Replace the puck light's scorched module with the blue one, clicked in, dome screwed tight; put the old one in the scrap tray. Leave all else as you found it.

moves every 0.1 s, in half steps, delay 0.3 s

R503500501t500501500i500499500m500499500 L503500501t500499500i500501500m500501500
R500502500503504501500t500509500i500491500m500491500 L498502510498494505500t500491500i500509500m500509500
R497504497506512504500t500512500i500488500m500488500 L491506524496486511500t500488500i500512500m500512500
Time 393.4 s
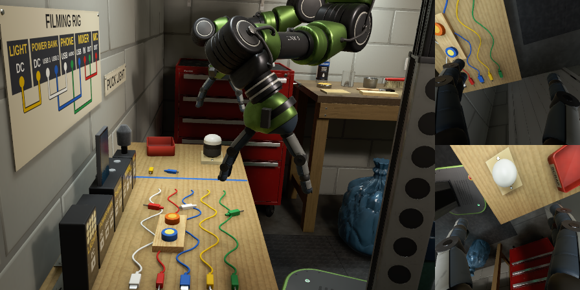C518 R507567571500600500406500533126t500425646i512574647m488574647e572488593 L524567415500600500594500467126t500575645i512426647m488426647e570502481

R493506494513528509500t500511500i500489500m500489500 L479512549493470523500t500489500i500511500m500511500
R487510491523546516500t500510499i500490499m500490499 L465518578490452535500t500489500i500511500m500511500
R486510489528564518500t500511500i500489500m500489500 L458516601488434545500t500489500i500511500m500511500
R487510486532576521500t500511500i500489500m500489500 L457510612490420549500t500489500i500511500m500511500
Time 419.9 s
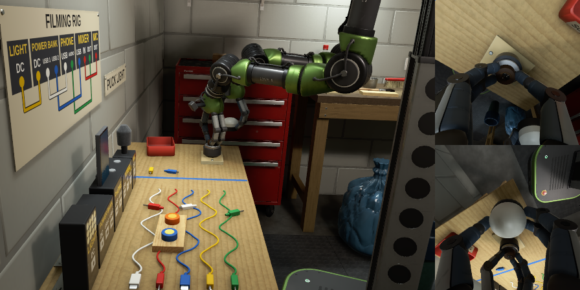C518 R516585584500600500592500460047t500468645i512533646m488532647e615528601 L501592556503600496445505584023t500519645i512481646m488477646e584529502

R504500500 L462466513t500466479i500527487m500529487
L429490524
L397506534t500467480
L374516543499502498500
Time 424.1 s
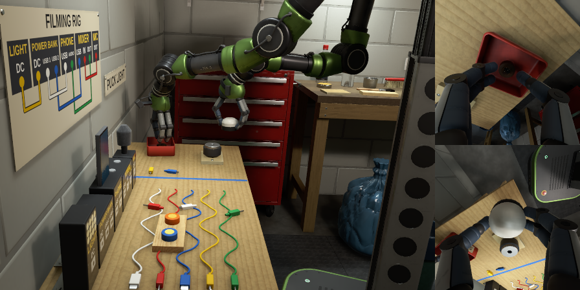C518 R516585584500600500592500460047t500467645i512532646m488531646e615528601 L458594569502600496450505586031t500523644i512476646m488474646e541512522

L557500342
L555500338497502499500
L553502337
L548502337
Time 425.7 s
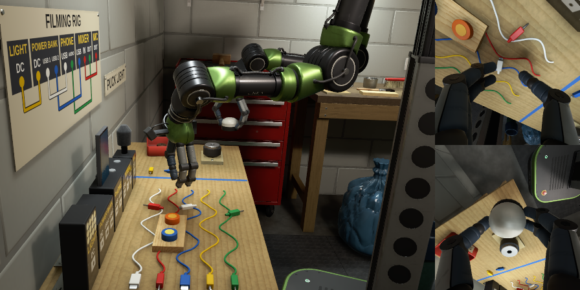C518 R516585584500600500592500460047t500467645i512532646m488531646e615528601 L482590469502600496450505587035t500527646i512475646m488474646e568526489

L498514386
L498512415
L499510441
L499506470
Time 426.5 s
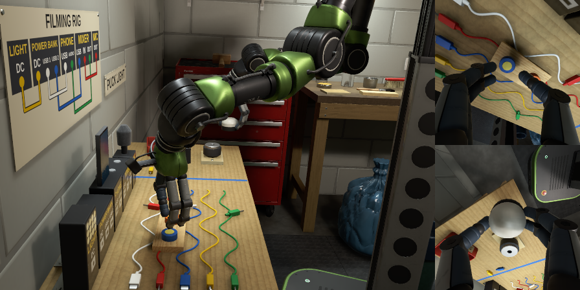C518 R516585584500600500592500460047t500467645i512532646m488531646e615528601 L482593427503600496451505587035t500527646i512475646m488474646e553515468

hold
L499510503t500501500i500498500m500499500
L497522503
L497532503
L497538503
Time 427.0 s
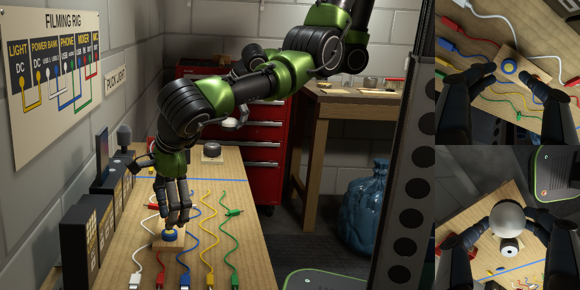C518 R516585584500600500592500460047t500467645i512532646m488531646e615528601 L481593426503600495451505587035t500527646i512475646m488474646e552515467

L499534503
L501528502
L503516501
hold
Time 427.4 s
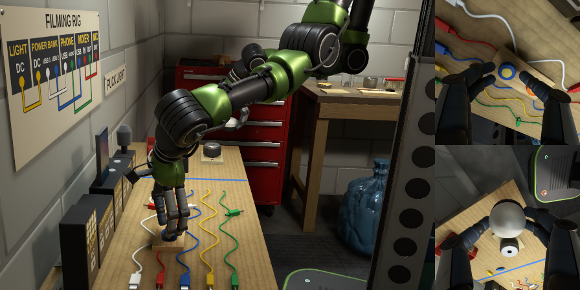C518 R516585584500600500592500460047t500467645i512532646m488531646e615528601 L481598426503600495451505587037t500528646i512473646m488474646e550514466

Lt500501500
hold
hold
L503502501500502500500t500496500i500504500m500504500
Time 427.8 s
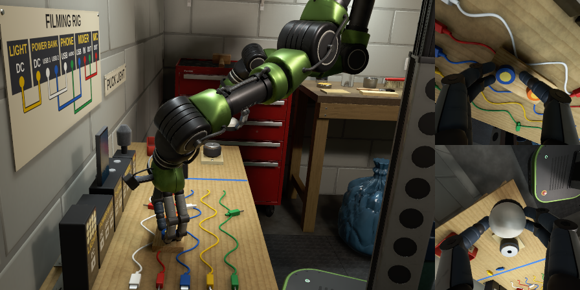C518 R516585584500600500592500460047t500467645i512532646m488531646e615528601 L480601427503600496451505587037t500527645i512473646m488474646e549512465

L503502501500504500500
L503502501498506501500
L503502501497506499500t500496500i500504500m500504500
L503502501497506499500t500496500i500504500m500504500
L503500501500506500500m500499500
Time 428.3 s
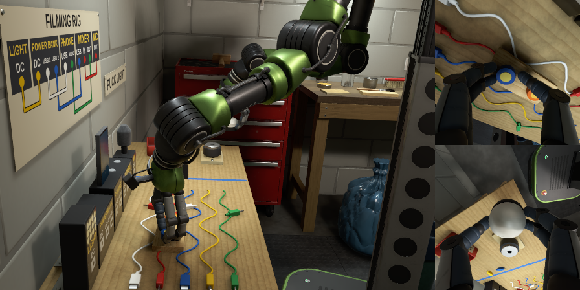C518 R516585584500600500592500460047t500467645i512532646m488531646e615528601 L480601427502600496452505588032t500525645i512476646m488476646e549512465

L503496501500504500500t500496500i500504500
L503488501t500501500i500504500
L503474501
L503462503t500494498i500504499m500506499
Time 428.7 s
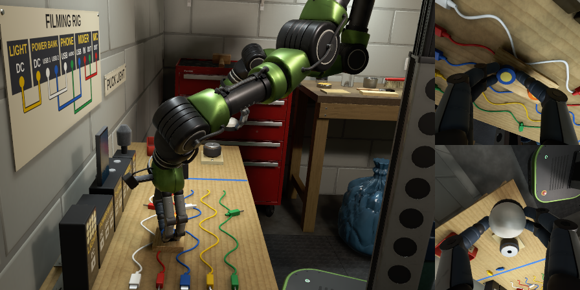C518 R516585584500600500592500460047t500467645i512532646m488531646e615528601 L480601427502600495456505589026t500522645i512480646m488477647e549512465

L506454513t500483494i500511496m500513496
L507456530t500475489i500516493m500520493
L512466565t500502502i500500501m500500501
L517478598t500505505i500498503m500498503
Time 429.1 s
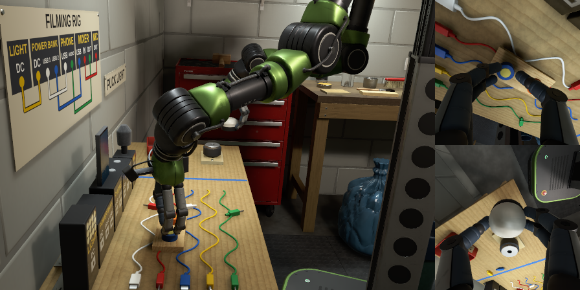C518 R516585584500600500592500460047t500467645i512532646m488531646e615528601 L480596427502600495456506590022t500520644i512483646m488478646e550513466

L523488630t500508507i500496504m500496504
L527492648500498500500i500501502m500501502
L528494657t500497501i500503501m500504501
L529496658t500496500i500504500m500504500
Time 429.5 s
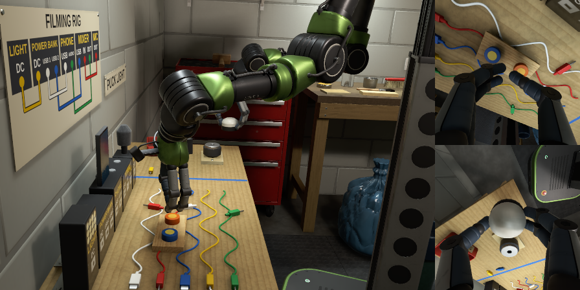C518 R516585584500600500592500460047t500467645i512532646m488531646e615528601 L482591438502600495456506590009t500513644i512488645m488485646e556519474

L529496658t500495500i500505500m500505500
L529498658t500495500i500505500m500506500
L528498657503498501500t500496500i500504500
L529498658i500503500m500505500
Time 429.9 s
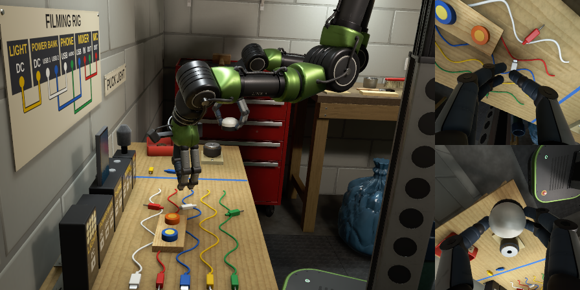C518 R516585584500600500592500460047t500467645i512532646m488531646e615528601 L486589465502600494455506589003t500510646i512491647m488488647e569526488

L529496658t500490495i500508496m500508496
L529496658t500477486i500519490m500518490
L527496659t500468476i500527483m500526484
L526496657500498500500t500472480i500524486m500522487
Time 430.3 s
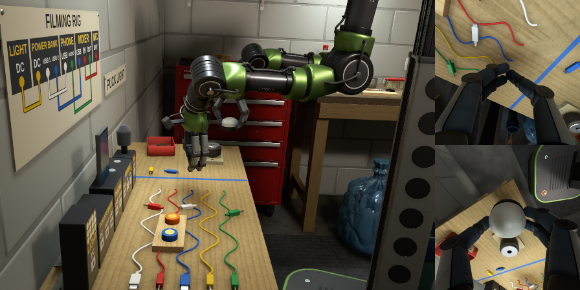C518 R516585584500600500592500460047t500467645i512532646m488531646e615528601 L490589492503600495454506589000t500506646i512495647m488494647e580528497

L526496657t500481487i500517490m500516491
L526498653t500490494i500508496m500508496
L524498643503498501500t500496498i500503499m500503499
Rt500525494m500477492 L523498630t500502500i500498501m500498501
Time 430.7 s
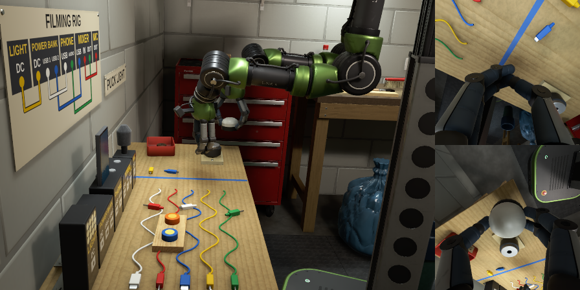C518 R516585584500600500592500460047t500467645i512532646m488531646e615528601 L494588516503600494454506589000t500496640i512503643m488500643e587529499

L520498614t500507503i500494503m500494503
L518498597
L514498573t500506502m500495502
Rt500527492i500480494m500479493 L510498550t500506502i500495502
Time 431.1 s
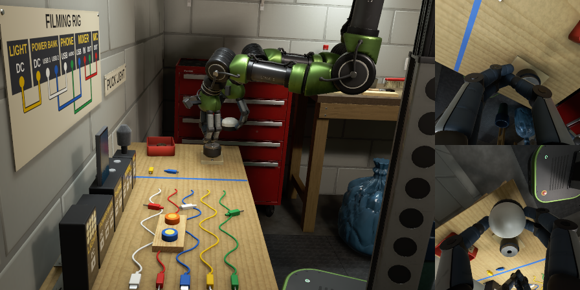C518 R516585584500600500592500460047t500467645i512532646m488531646e615528601 L498587540503600494453506588000t500498641i512501644m488499644e587529500

L505500526m500495502
Lt500506502
Lt500507502i500494502
Lm500494502
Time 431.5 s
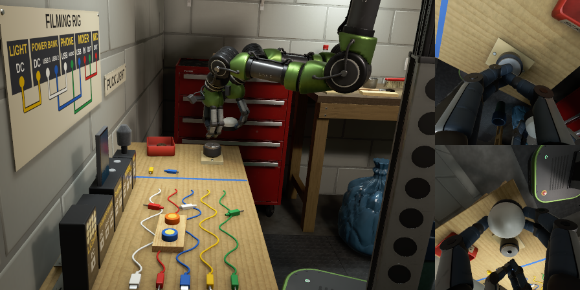C518 R516585584500600500592500460047t500466646i512531645m488530645e615528601 L500587555503600495453506588000t500499641i512500645m488497645e584529502

Lt500507502
Lt500507502i500493503
L500502491t500510502i500491503m500492502
L497502470t500519504i500481505m500484503
L490500436t500528504i500471505m500479502
L485500397t500525502i500475502m500480501
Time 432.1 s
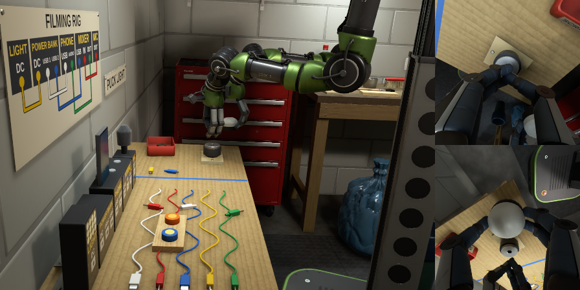C518 R516585584500600500592500460047t500466646i512531645m488530645e615528601 L501587556503600495453506588000t500501640i512500644m488496645e584528503

L478500362t500515501m500487500
L476502344501498502500t500506500i500494498m500494499
L474502334t500500501m500499499
L475500331i500501499
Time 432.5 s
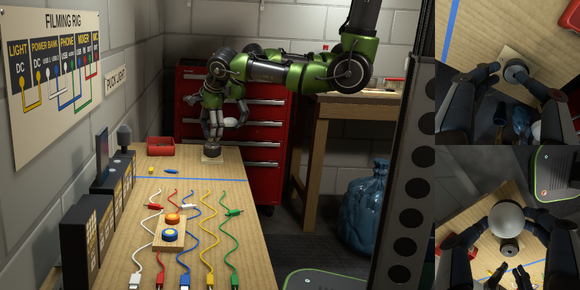C518 R516585584500600500592500460047t500466646i512531645m488530645e615528601 L499587547503600495453505588031t500525644i512477649m488477648e586529501

L475500331t500498501m500501500
L475500331500500500500i500501500m500501500
L474500329
L474500329t500499500i500501500
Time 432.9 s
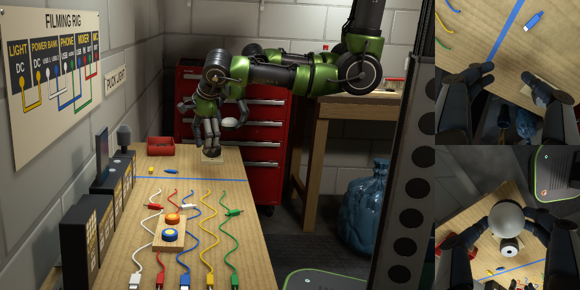C518 R516585584500600500592500460047t500466646i512531645m488530645e615528601 L495587519502600496452504588042t500530645i512471647m488472647e588529499

L474500329
L474500329i500501499
L474500329498498501500t500499500i500502499m500501499
L473500332
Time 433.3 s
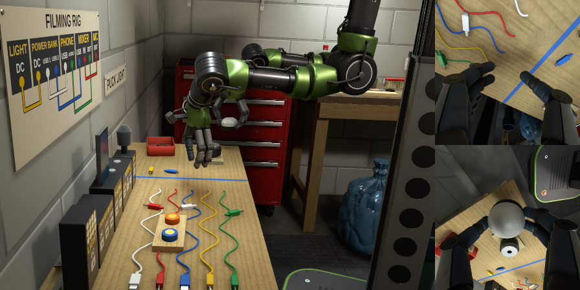C518 R516585584500600500592500460047t500466646i512531645m488530645e615528601 L491587494502600497452503588040t500529645i512472647m488472647e582528497

L475504335
L477510345
L480518362500500500500
L481526379
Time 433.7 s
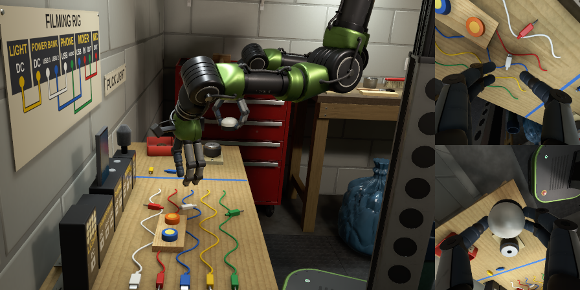C518 R516585584500600500592500460047t500466646i512531645m488530645e615528601 L486587461502600498451503587038t500528645i512473646m488473647e569526488

L486528403
L492524431
L497518460
L500510480
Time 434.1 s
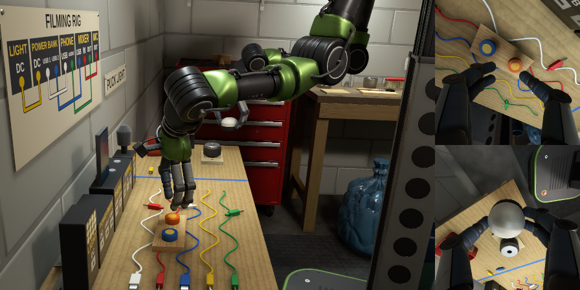C518 R516585584500600500592500460047t500466646i512531645m488530645e615528601 L482590436502600498451502587037t500528645i512474646m488473646e557519474

hold
hold
hold
L503508501i500499500
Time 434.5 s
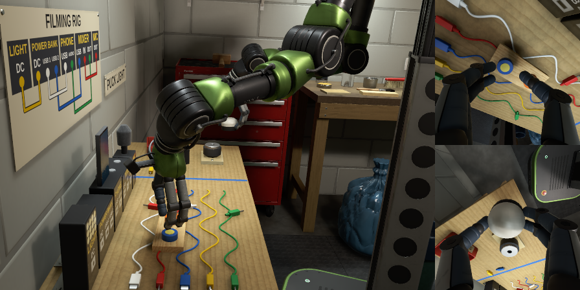C518 R516585584500600500592500460047t500466646i512531645m488530645e615528601 L481593427502600498451503587037t500528645i512474646m488473646e552514467

L503520501
L503532501
L503538501
L503534501
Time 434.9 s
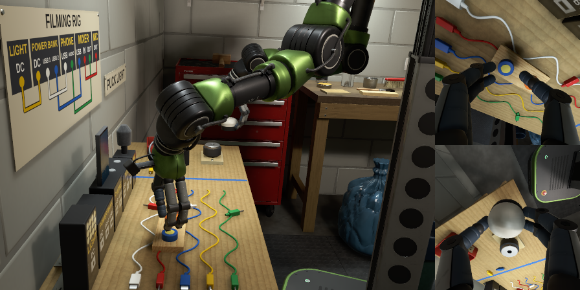C518 R516585584500600500592500460047t500466646i512531645m488530645e615528601 L481594427502600498451503587037t500528645i512473646m488473646e552514467

L503526501
L502514499
hold
hold
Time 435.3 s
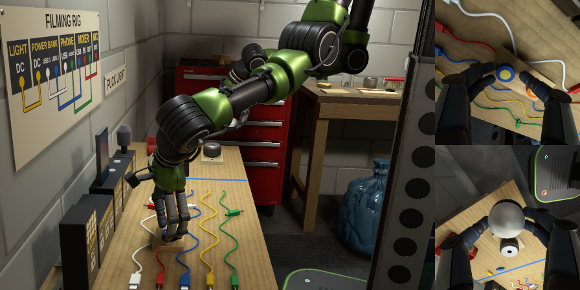C518 R516585584500600500592500460047t500466646i512531645m488530645e615528601 L481600427502600498451503587038t500528645i512473646m488473646e550513465

hold
L503504501500502500500t500497500i500504500m500503500
L503504501500504500500t500496500i500505500m500504500
Lm500504500
L503504501500506500500t500496500i500505500m500504500
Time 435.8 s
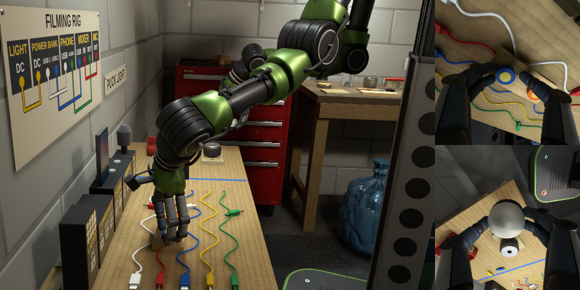C518 R516585584500600500592500460047t500466646i512531645m488530645e615528601 L481601426501600498451503587037t500528645i512473646m488473646e549512464

L503504501500506500500t500496500i500505500m500504500
L503504501498506501500t500496500m500504500
L503504501497506499500t500496500i500505500m500499500
L503502501497506499500t500496500i500505500m500499500
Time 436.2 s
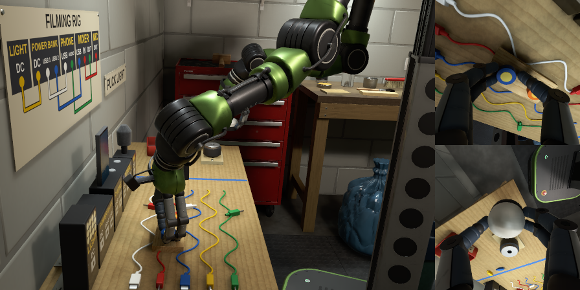C518 R516585584500600500592500460047t500466646i512531645m488530645e615528601 L480601427501600498454502589030t500525645i512478646m488477646e549511464

L503496501t500496500i500501500
L503488501t500494498i500505498m500506498
L503474501t500480491i500517493m500518494
L503464501t500473486i500524489m500523491
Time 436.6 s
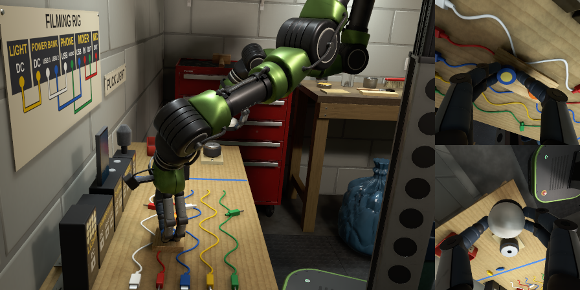C518 R516585584500600500592500460047t500466646i512531645m488530645e615528601 L481601427501600497457503590025t500522645i512482647m488477647e548511464

L503464501t500475487i500522490m500522492
L503472501t500475488i500523490m500523491
L503484501i500524490m500524491
Lt500475488
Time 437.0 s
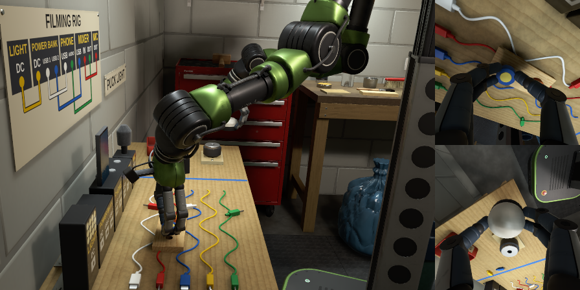C518 R516585584500600500592500460047t500466646i512531645m488530645e615528601 L481597426501600497457503590020t500518644i512483646m488479646e550513465

Lt500474487i500525489m500525490
Ri500480495m500480494 Lt500473487m500526490
Lt500473486i500526488m500526489
Lt500472486m500527489
L503496505t500471485i500527487m500528488
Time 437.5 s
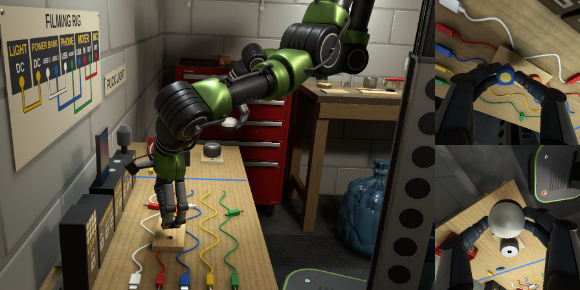C518 R516585584500600500592500460047t500466646i512531645m488530645e615528601 L481594426501600497457503590020t500518643i512483646m488479646e551514466

L502490510t500471484
L506484532t500470484i500528487m500529488
L511482563t500469483i500529486m500530487
L518484602
L524488632500498500500t500468482i500529485m500530486
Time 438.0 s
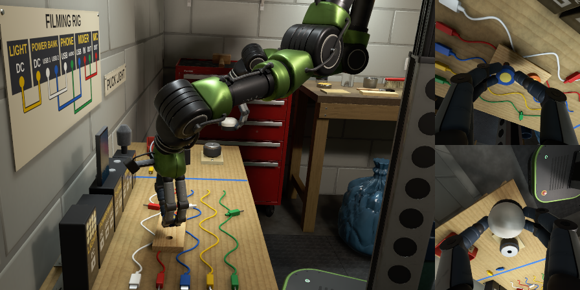C518 R516585584500600500592500460047t500466646i512531646m488530645e615528601 L481593427501600497457503590020t500518643i512483646m488479646e551514467

L528492652i500530485m500531486
L530494660t500467481i500530484
L529496663503498501500
L529496663
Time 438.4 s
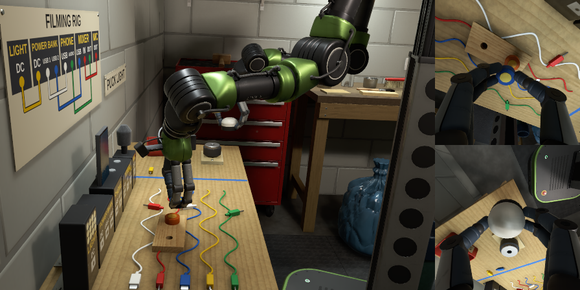C518 R516585584500600500592500460047t500466646i512531646m488530645e615528601 L483590445501600497457504590020t500518643i512483646m488479646e559521477

L529496663503498501500
L529496663
L529496663500498500500
L529496663
